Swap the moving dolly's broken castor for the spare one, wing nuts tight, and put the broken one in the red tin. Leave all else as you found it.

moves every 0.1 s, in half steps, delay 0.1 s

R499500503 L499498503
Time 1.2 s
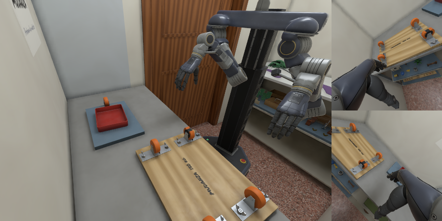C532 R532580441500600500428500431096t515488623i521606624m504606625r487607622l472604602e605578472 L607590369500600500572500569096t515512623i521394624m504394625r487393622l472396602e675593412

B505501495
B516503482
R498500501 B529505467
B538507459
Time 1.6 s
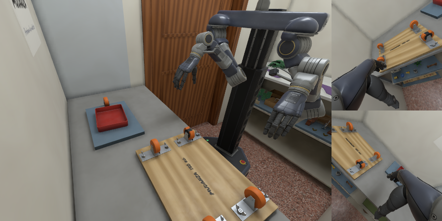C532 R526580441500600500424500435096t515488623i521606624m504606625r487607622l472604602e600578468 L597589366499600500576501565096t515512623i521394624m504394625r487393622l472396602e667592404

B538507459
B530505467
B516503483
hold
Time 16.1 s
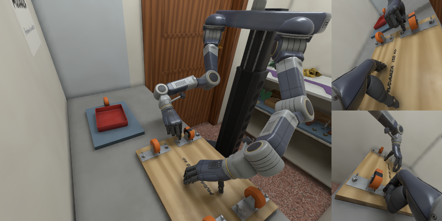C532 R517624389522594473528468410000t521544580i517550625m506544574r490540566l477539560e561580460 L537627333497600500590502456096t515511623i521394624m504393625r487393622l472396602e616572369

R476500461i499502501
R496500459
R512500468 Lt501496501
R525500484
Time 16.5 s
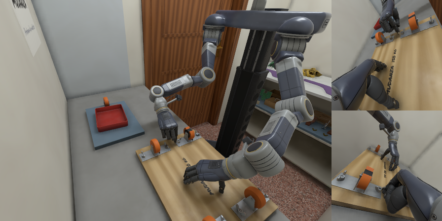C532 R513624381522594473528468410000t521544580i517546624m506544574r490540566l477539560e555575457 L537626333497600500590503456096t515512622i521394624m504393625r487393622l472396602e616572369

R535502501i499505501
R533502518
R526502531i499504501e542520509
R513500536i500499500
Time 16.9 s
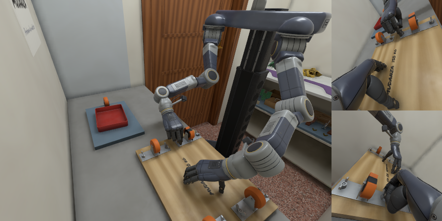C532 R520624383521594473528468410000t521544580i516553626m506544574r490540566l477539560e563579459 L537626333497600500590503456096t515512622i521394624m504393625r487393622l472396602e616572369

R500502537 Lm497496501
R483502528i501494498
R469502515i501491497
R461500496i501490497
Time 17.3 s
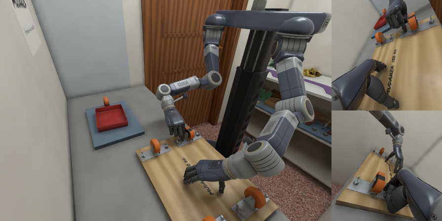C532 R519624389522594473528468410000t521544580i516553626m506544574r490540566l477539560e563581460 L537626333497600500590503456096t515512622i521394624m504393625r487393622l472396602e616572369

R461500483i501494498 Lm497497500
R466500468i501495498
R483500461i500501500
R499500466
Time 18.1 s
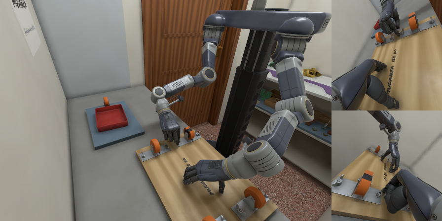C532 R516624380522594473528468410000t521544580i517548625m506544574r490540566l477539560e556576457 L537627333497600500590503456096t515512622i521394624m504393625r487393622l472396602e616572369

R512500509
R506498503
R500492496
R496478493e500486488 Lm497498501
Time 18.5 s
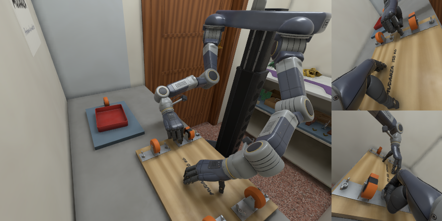C532 R519623381521594473528468410000t521544580i517548625m506544574r490540566l477539560e560578458 L537627333497600500590503456096t515512622i521394624m504393625r487393622l472396602e616572369

R494464497500502500500
R495458503500510500500
R494456510500520500500
R495460516498524501500
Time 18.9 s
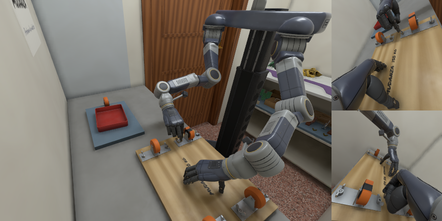C532 R518616381520594472525468409000t521544580i517548625m506544574r490540566l477539560e562576456 L537627333497600500590503456096t515512622i521394624m504393625r487393622l472396602e616572369

R494466517498526501500 Lm496498502
R494472517499526498500
R496480514499520498500
R497490506 Lt500496501
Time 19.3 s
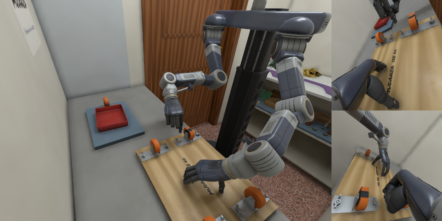C532 R517607385514593467505466406000t521544580i517548625m506544574r490540566l477539560e573579458 L537626333496600500590503456096t515512622i521394624m504393626r487393622l472396602e616572369

R496498500500502500500
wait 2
Lm497498500
hold
R497502499
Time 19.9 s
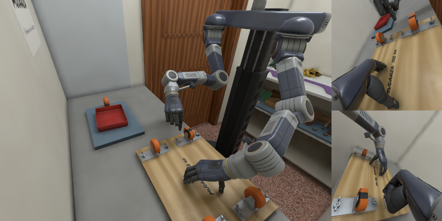C532 R517606385513593467503466406000t521544580i517548625m506544574r490540566l477539560e573579458 L537626333496600500590503456096t515512622i521394624m504394626r487393622l472396602e616572370

R497504499 Lt501495501
hold
hold
hold
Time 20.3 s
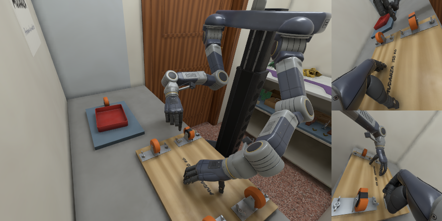C532 R517607385513593467503466406000t521544580i517548625m506544574r490540566l477539560e573579458 L537627333497600500590503456096t515512622i521394624m504393625r487393622l472396602e616572369

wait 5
Lm497499502
hold
hold
hold
Lm497499501
R501500502500508500500
R509500504500520500500e543508511
R517502506498528501500e559514520 Lm497499501
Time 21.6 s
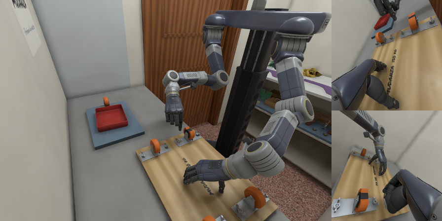C532 R517607385511593466499466406000t521544580i517548625m506544574r490540566l477539560e575580459 L537626333497600500590503456096t515512622i521394624m504393625r487393622l472396602e616572369

R521502509498532501500e566518528
R521500509498534501500e566516532
R521500509498534501500e564512533
R520500507498534501500
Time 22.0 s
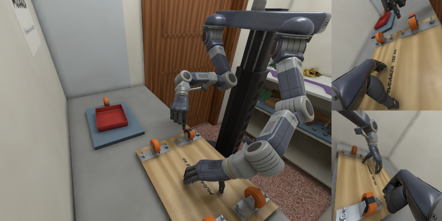C532 R522606387502593463476464410000t521544580i517548625m506544574r490540566l477539560e588583464 L537626333497600500590503456096t515512622i521394624m504393625r487393622l472396602e616572369

R520500507498536501500 Lt500495501
R520500507498536501500
R520500507500534500500 Lm497500501
R522500506500534500500
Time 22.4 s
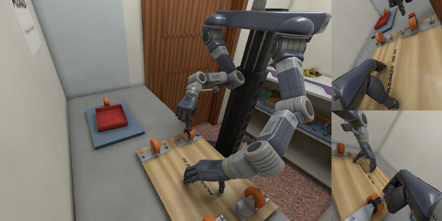C532 R527606388491592462453463420000t521544580i517548625m506544574r490540566l477539560e602583471 L537626333497600500590503456096t515512622i521394624m504393625r487393622l472396602e616572369

R522500506499536503500e570448507
R520500507499536503500e571428497
R520502507500534500500e567408485
R516502505500530500500e554400477
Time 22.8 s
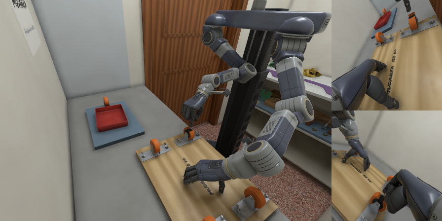C532 R531606390480592465434461436000t521544580i517548625m506544574r490540566l477539560e616573473 L537626333497600500590503456096t515512622i521394624m504393625r487393622l472396602e616572369

R511502503500522500500
R508502502500516500500
R503504505503516501500e510426476
R504502503501514502500 Lt501495501
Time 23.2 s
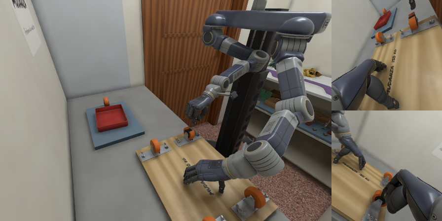C532 R534606392475591468424461448000t521544580i517548625m506544574r490540566l477539560e625554469 L537626333497600500590503456096t515512622i521394624m504393625r487393622l472396602e616572369

R510506497499514498500e507500508
R514508497499520498500e506584544
R509508504498528501500e497604552
R510510506498534501500e486580537 Lm497501502
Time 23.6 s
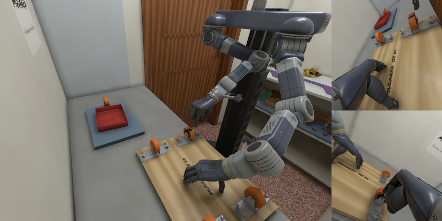C532 R537607392470591472417460461000t521544580i517548625m506544574r490540566l477539560e626560474 L537626333497600500590503456096t515512622i521394624m504393625r487393622l472396602e616572369

R511516503498536501500e483552519
R510518501498536501500
R508518502498534501500 Lm498501502
R508516502498532501500
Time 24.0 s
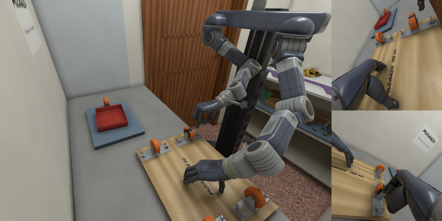C532 R540610393462590480410459485000t521544580i517548625m506544574r490540566l477539560e622569475 L537626333497600500590503456096t515512622i521394624m504393625r487393622l472396602e616572369

R507512501497526499500
R503508501499514498500
hold
R496502500
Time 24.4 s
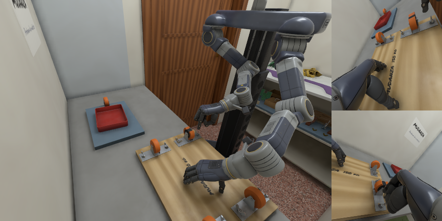C532 R541612393459590484409459497000t521544580i517548625m506544574r490540566l477539560e620570474 L537626333497600500590503456096t515512622i521394624m504393625r487393622l472396602e616572369

hold
hold
hold
Lm497501501
hold
hold
hold
Lm498501501
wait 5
Lm498502502
hold
hold
hold
hold
Lm498502503
R497506499
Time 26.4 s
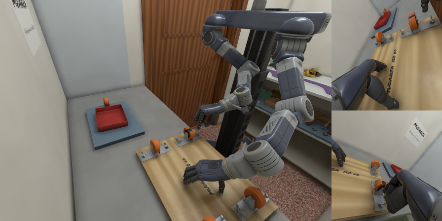C532 R541612393460590484409459497000t521544580i517548625m506544574r490540566l477539560e620570473 L537627333497600500590503456096t515512622i521394624m504393625r487393622l472396602e616572369

R496522500
R497538502
R497548502e487516501
R496548500e486514499
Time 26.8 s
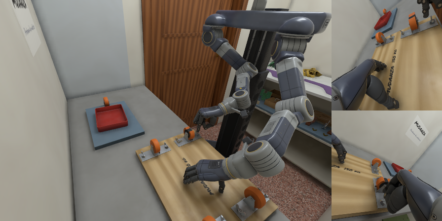C532 R541619394460590484409459497000t521544580i517548625m506544574r490540566l477539560e618573474 L537626333496600500590503456096t515512622i521394624m504394626r487393622l472396602e616572370

R496538500e487512498 Lm498501501
R498526501
R504512503
R509504504
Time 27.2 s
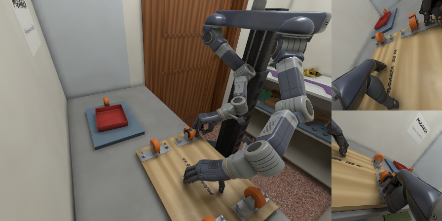C532 R541624394460590484409459497000t521544580i517548625m506544574r490540566l477539560e616575475 L536626333496600500590503456096t515512622i521394624m504394626r487393622l472396602e616572370

R512502505
R512502505 Lm497501501
R512502505i500499500
R515502506i500498499
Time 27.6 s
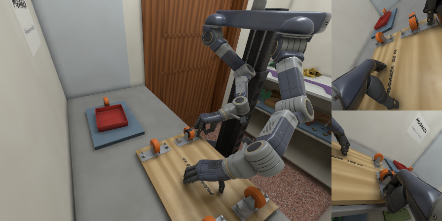C532 R544624395460590484409459497000t521544580i516554626m506544574r490540566l477539560e617575476 L536626333497600500590503456096t515512622i521394624m504394625r487393622l472396602e616572370

R518502508i501496499
R521502509502502499500i501493498
R522504511i501490497
R522502511i501485496
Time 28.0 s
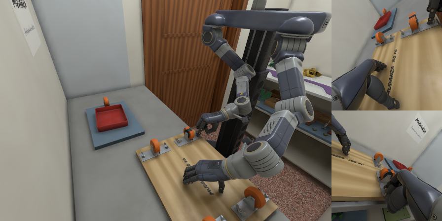C532 R546625395460590484409459497000t521544580i516565628m506544574r490540566l477539560e618575477 L536626333497600500590503456096t516512622i521394624m505394625r487393622l472396602e616572369

R516500512i502480495
Ri502476494
Ri502473493 Lm496500501
R512502509i502472492 Lt499494501m496500502
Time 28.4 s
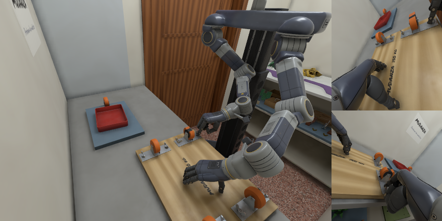C532 R547624396460590484409459497000t521544580i516567629m506544574r490540566l477539560e619575478 L536627333497600500590503456096t516513622i521394624m505394625r487393622l472396602e616572369

Ri503470491
R518502513i503468491 Lt498494501m495499502
R523502512i502467490
R523502508500500500500i499465488
Ri501464487
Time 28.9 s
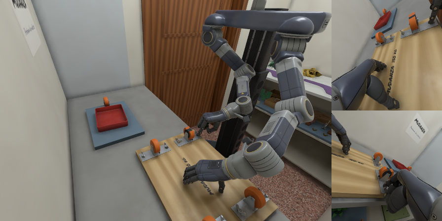C532 R549625397460590485409459497000t521544580i518544623m506544574r490540566l477539560e619575479 L536626333497600500590503456096t515512622i521394624m504394625r487393622l472396602e616572370

Ri501491496
Ri499507503
Ri498511505 Lm498500501
Lt501496501
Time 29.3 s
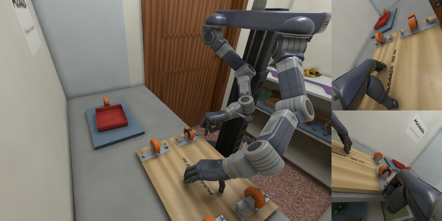C532 R550624398459590484409458497000t521543580i518544623m506544574r490540566l477539560e620576480 L537626333497600500590503456096t514511622i521394624m503393625r487393622l472396602e616572370

R495502498i499502501 Lm498500501
Ri500501500
R495502498i500501500 Lt501496501m498500501
hold
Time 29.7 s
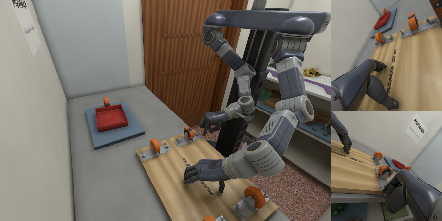C532 R550625397459590484409458497000t521544580i518546624m506544574r490540566l477539560e620576480 L537626333497600500590503456096t514512622i521394624m503394625r487393622l472396602e616572370

Ri500502501 Lm498500501
hold
Lt501495501m498500501
Ri499501500
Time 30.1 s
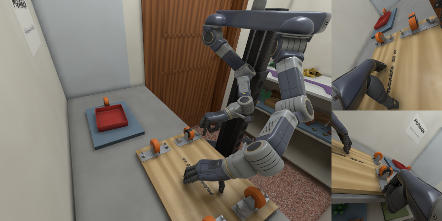C532 R549625397459590484409458497000t521544580i518547624m506544574r490540566l477539560e619576480 L537626333497600500590503456096t515512622i521394624m504394625r487393622l472396602e616572370

hold
hold
hold
Lm498500502
Lt501496501
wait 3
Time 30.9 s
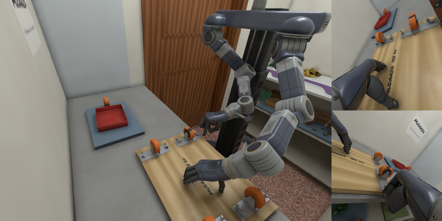C532 R549625397459590484409458497000t521544580i518545624m506544574r490540566l477539560e619576480 L536626333497600500590503456096t515512622i521394624m504394625r487393622l472396602e616572370

Lm498500501
R494500506 Lt502495501
R487500521e511500512
R475500530
R467500527
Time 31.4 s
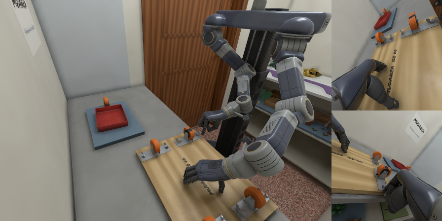C532 R548624400459590484409458497000t521544580i518545624m506544574r490540566l477539560e621576481 L536626333497600500590503456096t515512622i521394624m504393625r487393622l472396602e616572369

R457502517
R454502500
R458502487
R475502475
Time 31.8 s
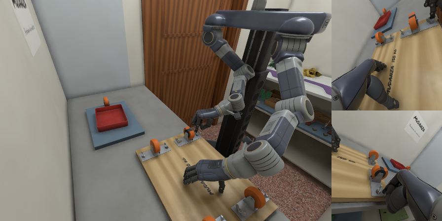C532 R538624402459590484409459497000t521544580i518545624m506544574r490540566l477539560e619577480 L537626333497600500590503456096t515511622i521394624m504393625r487393622l472396602e616572369

R493500467e486488471
R512500464i500502501e490486474
R524500466e494490481
R534502474i500502501
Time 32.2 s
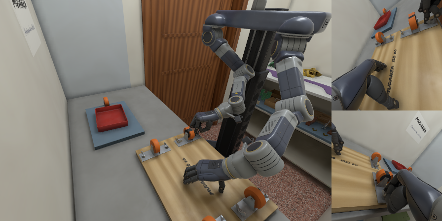C532 R539624396459590485409458497000t521544580i517548625m506544574r490540566l477539560e616576476 L536626333497600500590503456096t515512622i521394624m504394625r487393622l472396602e616572370

R534502490 Lm498500502
R530500509
R518502524i500497499
R502502536 Lt501496501
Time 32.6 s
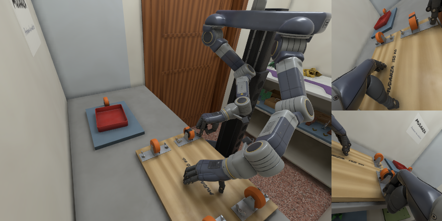C532 R546624396459590484409458497000t521544580i517549625m506544574r490540566l477539560e618576478 L536626333497600500590503456096t516512622i521394624m504393625r487393622l472396602e616572369

R485502538i500497499
R471502534e509504516
R461500524
R460500506
